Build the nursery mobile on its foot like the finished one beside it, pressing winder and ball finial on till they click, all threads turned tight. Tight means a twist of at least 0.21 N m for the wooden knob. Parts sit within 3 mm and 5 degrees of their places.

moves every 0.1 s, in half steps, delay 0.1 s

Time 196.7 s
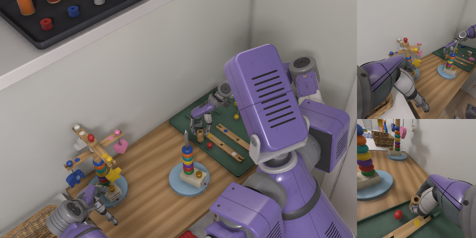C546 R502822536497594466400500507011t515529624i516566625m507544570r490540562e596753540 L432770421547587518535500406096t515512623i521394624m504394625r487393622e465745336

R490400465
R487400455m500500497r500501497
R487404450
R486402448m500500497e498462499
R486402448m500500497r500501499e492458499
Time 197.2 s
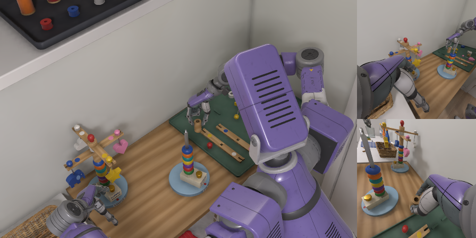C546 R499797527497594466400499508011t515529624i516566625m507544566r490541557e599743540 L432770421547587518535500406096t515512623i521394624m504394625r487393622e465745336

R485402450e486456498
R484400447
R485406445m500501499r499501499
R485406445
R483410440
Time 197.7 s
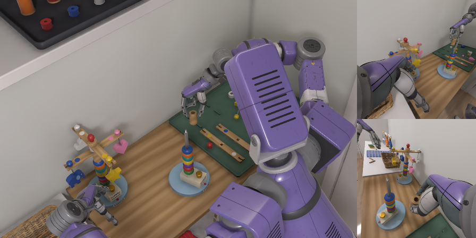C546 R496774515497594466400500508011t515529624i516566625m507544563r490542556e595732539 L432770421547587518535500406096t515512623i521394624m504394625r487393622e465745336

R482422433
R482444433e466454489
R485464436
R488486444
R490500458
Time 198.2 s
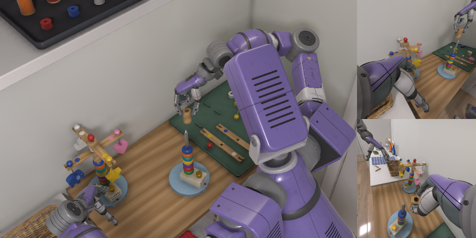C546 R491754497497594466400500507011t515529624i516566625m507545562r489543556e587721537 L432770421547587517535500406096t515512623i521394624m504394625r487393622e465745337

R494506473
R497506488
R498504495
hold
hold
